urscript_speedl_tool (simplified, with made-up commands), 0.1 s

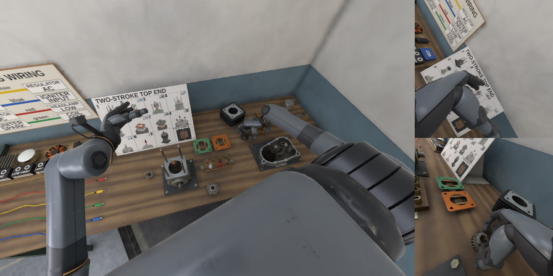R 214 727 494, -12 97 -22, -77 5 64, 18, tips 17 22 108, 26 70 109, 6 43 74, -13 40 66. L -240 382 367, 63 10 77, 74 -40 -55, 96, tips 17 13 122, 29 -106 123, 6 -107 125, -18 -107 121. Base. Camera 738, 0 83 55, 100 0 0

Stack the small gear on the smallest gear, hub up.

right: speedl(in_tool([0.000, -0.004, 0.003, 0.00, 0.00, 0.00]), a=5)
right: rq_move(218)
right: set_thumb([0.000, 0.000, 0.000])
right: set_index([-0.002, -0.020, 0.000])
right: set_middle([0.000, 0.000, 0.000])
right: set_ring([0.000, 0.000, 0.000])
left: speedl(in_tool([0.000, 0.000, 0.000, 0.00, 0.00, 0.00]), a=5)
left: rq_move(0)
left: set_thumb([0.000, 0.000, 0.000])
left: set_index([0.000, 0.000, 0.000])
left: set_middle([0.000, 0.000, 0.000])
left: set_ring([0.000, 0.000, 0.000])
set_base([0.000, 0.000, 0.00])
